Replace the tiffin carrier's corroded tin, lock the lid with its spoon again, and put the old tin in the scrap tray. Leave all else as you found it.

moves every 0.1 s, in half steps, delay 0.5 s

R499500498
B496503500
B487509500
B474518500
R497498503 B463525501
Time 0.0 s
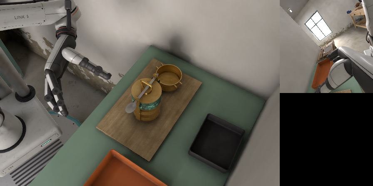C557 R456658352566531432427508432136t521485675i530648677m506649678r482650673l460647646e358610360

B456530501
B454531501
B457530500
B463525500
B473518500
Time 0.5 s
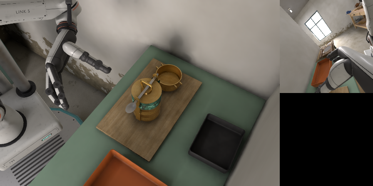C557 R455658361567531432427508432136t521485675i530648677m506649678r482650673l460647646e358610367

B486510500
hold
hold
hold
hold
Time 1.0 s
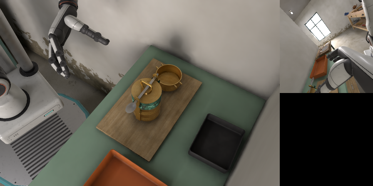C557 R452658388567531432427508432136t521484675i530648677m506649678r482650673l460647646e355610395

hold
hold
hold
Rm500498500
Ri497500500m500479499r500489502l500498501
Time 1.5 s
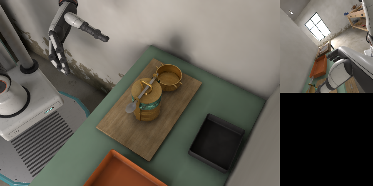C557 R452658391567531432427508432136t521484675i530648677m506649678r482650673l460647646e354610399

Ri494500500m500442482r500447494l502472509
Ri493500499m502423449r502412457l508428497
Ri494500499m503439433r504425428l510412459
Rm503472448r502463436l506442434
Ri499500500l502480446
Rm500499493r501499492l500500475
Rr501500497l501500497
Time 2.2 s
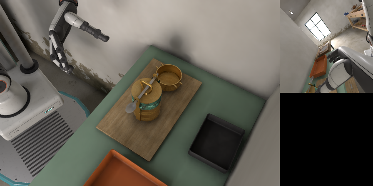C557 R452658392567531432427508432130t521485675i527648677m505623675r482631674l461640649e354610399

Rm500500499r501500497l501500497
Rr500500497
Rr500500497l500501496
Rr500500497l500501498
R499502496501500504500t500503501i500498501
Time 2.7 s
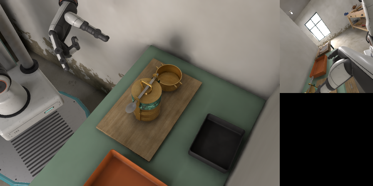C557 R452658392567531432427508432100t521484675i521648676m509562606r485556600l469554589e354610399

R498508494504498509500r500501498
R499516488507498519500t500504501i500495502
R500524484510498528500i500493502
R501532481514496536500t500509502i500485503m500500497r500501497l501501498
R500536477518494543500t500504500i500498500m500499500r499500500l501500500
R500536477520494544500t500505500i500498499m500500501
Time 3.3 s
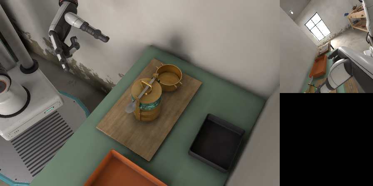C557 R452659391566533432427507432098t521486676i521648676m509562605r486556595l470555585e354610399

R501534479520492542500r500500501
R500528485517492535500t500504500i500497500
R497520490515492525500t500502500
R496516493514492521500t500510501i500490501m500500497r500500498l500500498
R496516493514492523500t500501500i500499500m500499500r499500500l500500501
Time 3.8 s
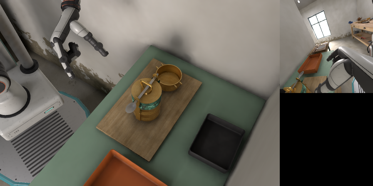C557 R452669387553560441430492429084t522494677i522637679m509562604r486557593l470556584e353610398

R498516494519492526500t500503499i500498499m500500501r500500501l500500501
R498518494522488529500t500501499i500499499r500500501
R497518495524488527500t500503500
R497514497520488522500t500506500i500495500
R500508500519488518500i500494500
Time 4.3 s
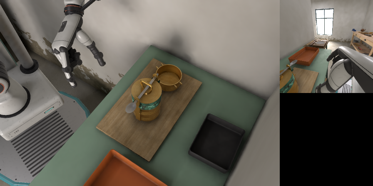C557 R451677385536581455439485423074t522501677i522631679m509562604r486557593l470555583e353610398

R498506501519488516500i500494500m500500499
R498506501521488517500t499504500i499494500
R501506502525484518500t499505500i499495500
R503506503525482518500i500495500
R503502503522484513500t500505500i500495500
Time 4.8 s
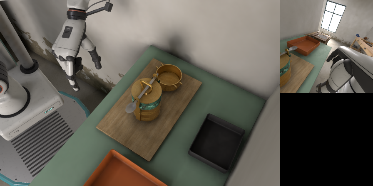C557 R450682385518595476451487414069t522505677i522627678m509562606r486557594l470555585e353610398

R502500506521486509500t500504500i500495500
R502498506521486509500t500504500i500495500
R505494505523484508500t500504500i500495496
R510494506529480507500t500504500i500495495
R510492506528478505500t500506497i500495491
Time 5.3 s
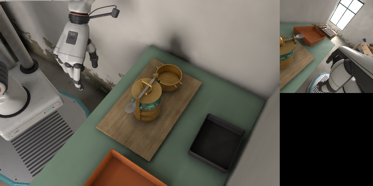C557 R449685387503600499465500406058t521512677i521619678m509562605r486557594l470555585e354610398

R507492504523482502500i500497492
R510490506521484501500t500506493i500496491
R514488505520482499500t500504493i501497493
R518484504524478496500t501507485i502495491
R519482501525478493500t501508490i500498499l500500499
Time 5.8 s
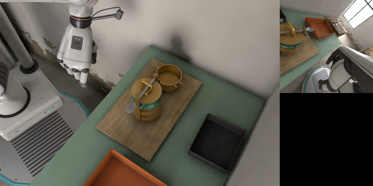C557 R451684390494598519478517404048t521517677i521610675m509562605r486557594l470555585e354610398

R518482499523480494500t500508498i501493498m500500497r500500497l500501497
R516482500519482493500t500501496i500498497m500500501r499500500l501500500
R518482499518484489500t501501493i501498495m500500501r500500501l501500501
R526480495519480485500
R527478491518480483500t501504496i501496498m500500499r500500499l500500499
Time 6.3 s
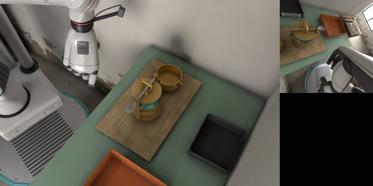C557 R455681393487591540498540409032t522529663i523602659m509562605r486557594l470555585e355610397

R526478489516482483500t501509497i502491497m500499495r500500496l500500496
R526480487514484482500t500499502i500499500m500499500r500501500l501500500
R525482485511484480500t500497501i499504501m500500502r500500501l500500502
R528482480511484479500
R532480473510482475500r500500501l500500501
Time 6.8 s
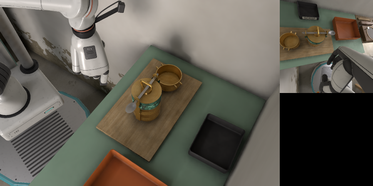C557 R461676394486583554519556419026t523533654i524599656m509562605r486557594l470556585e356610397

R534480470509484473500
R528484472506488476500
R527486468502490475500
R529486459501488471500
R529488455498490469500
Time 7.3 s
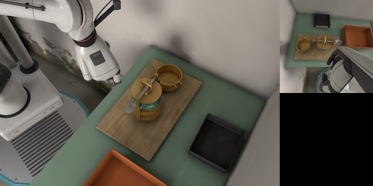C557 R470670390489578562542560432025t524534655i524599656m509562605r486557593l469556585e357610396

R529492453497492472500
R525494454495494472500
R522498449495494472500
R521502439490496470500
R525508421484498465500
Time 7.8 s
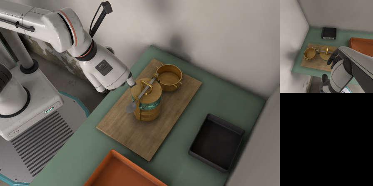C557 R478666382498577564563551441026t523533655i524599656m509562606r486557594l470556585e358610395

R524510417483498465500
R517512425484500471500
R512510443488502478500
R507508463492502486500
R501506479496502491500
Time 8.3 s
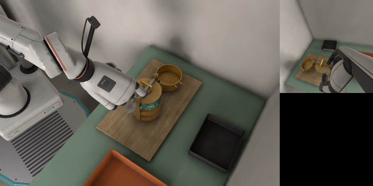C557 R487666368513579560578529445026t523533655i524599656m509562606r486557594l470556585e358610394

R499502490497502495500
R499498496
hold
hold
hold
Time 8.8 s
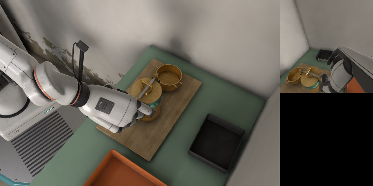C557 R493668350530581550583503445026t523533655i524599656m509562606r486557594l470556585e359610392

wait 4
R496498501
hold
hold
R498498499
hold
R496500501
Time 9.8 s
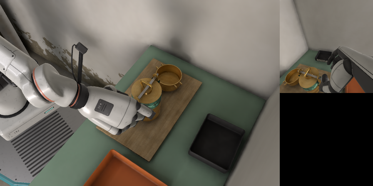C557 R493669348532581549583501444026t523533655i524599656m509562606r486557594l470556585e359610392

R491516504499500498500
R486532508t500501500
R482546509
R482550511t500503500i500498501
R488542509t500504500i500499500m500500499r500500499l500500499
R495526505500502500500t501506499i501496499m500500496r500500497l501500497
R499514502t500500499i500499500m500500499r499500500l501500500
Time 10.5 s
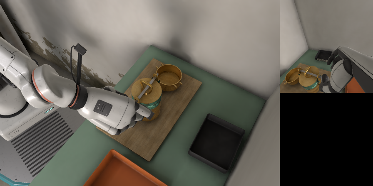C557 R492671349533581549583500444026t523533655i524599656m509562606r486557594l470556585e358610393

R501506502t500501499i500497499m500500499r500500499l501500499
Rt500497501i500501501m500500503r500500502l500500502
Rt500499501i500500501m500500502l500500501
R498498499
Rt500505500i500495500
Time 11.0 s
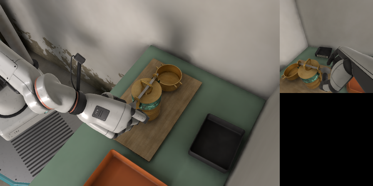C557 R489682351533581548582500443020t524539654i524597656m509562603r486557592l470556583e356610394

hold
Ri501494500
Ri501495500
Ri501495500
Rt500502500i500495500
Rt500503500i500495500
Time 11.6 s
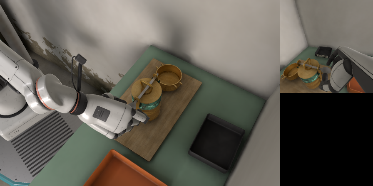C557 R489682351533581548582500443020t524537655i524596657m509562605r486557594l470556585e356610394

Rt500504500i500495500
Rt500499500i500499499
Rt501503498i501496497m500500499r500500499l500500499
Rt501507497i501492496m500500495r500500496l501500496
Rt502511496i502490496
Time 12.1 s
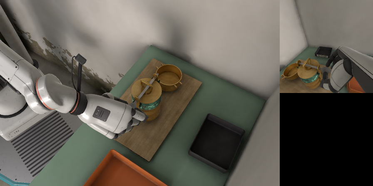C557 R490682351533581548582500443011t524543655i525587657m509562605r486557594l470556585e356610394

Rt501507497i501493497m500500495r500500496l501501496
Rt501505498i501496498m500500495r500500496l501501496
Rr500500496
Rm500500496r500501496l501501497
Rt500504498m500500496r500501496l500501497
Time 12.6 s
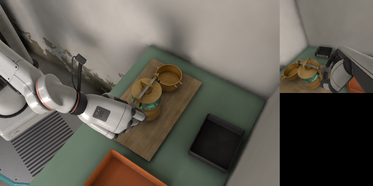C557 R489682351533581548582500443009t524543655i525585656m509562602r486557591l470556582e356610394

R492498494
R484498479m500500496r499501496l500501497
R474498465
R470498456m500501497r499501497l500501498
R467498455
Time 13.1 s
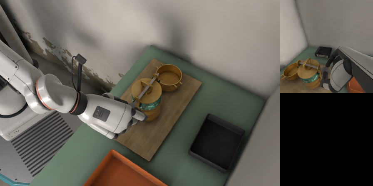C557 R489682351533581548582500443009t525543655i525586657m509562595r486557585l470557577e356610394

R467498455m500502498r500502498l500501499
R467500455
R467500453
R467498453
R467498453r499502499
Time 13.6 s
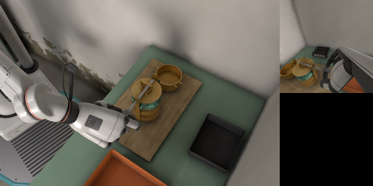C557 R484682343534581548582500443010t525543655i525585657m509562590r486558581l469559573e356610393

R467498455
R465498455
R464486472
R462462504
R466452536t500506498
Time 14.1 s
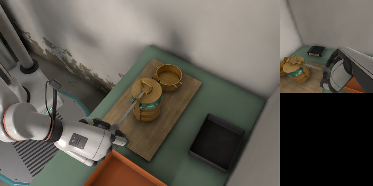C557 R476682332534581548582500443011t525543655i525585657m509564589r486560580l469559573e357610391

R472464557t501507497i501494497
R482488565t501508497i501493497
R491510560t501509496i501492496
R498532554t501510496i502491496
R501544551502498499500
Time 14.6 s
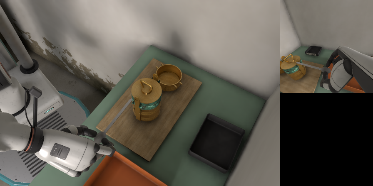C557 R466677325534581548582499443011t524543655i525585657m509564589r485561579l469560572e356610391

R502550545t500507497i501493497
R503550536t500506498i500494498
R504560532t500507497i500493497
R506578531t500506498i501494497
R505590528t500507497i501493496
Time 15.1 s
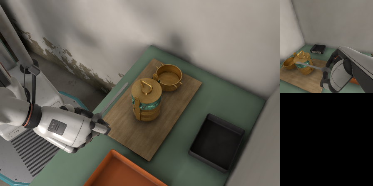C557 R463679341534581548582500443010t525543654i526586657m509564589r485561579l469560572e347610403

R506596523t501508497i502492496
R506586515t501509496i502491495
R503574512t501510496i502490495
R502552506
R499534502
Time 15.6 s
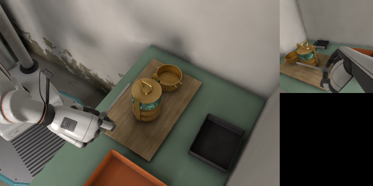C557 R465697351533581549583500444010t524543654i525586657m509564589r485561579l469560572e346610403

R498518501
R498508501t500509497i501492496
R500502500t500505498i501495497
Rt500504498i501496498
hold
